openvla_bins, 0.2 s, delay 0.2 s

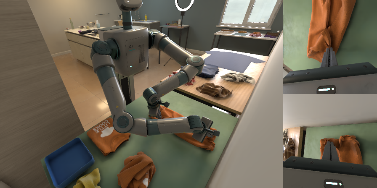R 423 249 792, 65 40 64, -50 87 -4, 2. L 128 163 909, 30 60 74, -27 80 -54, 3. Base. Camera 699, -4 -82 -57

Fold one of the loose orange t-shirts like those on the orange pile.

129 121 125 122 125 133 0 131 113 122 127 133 138 0 128 128 128
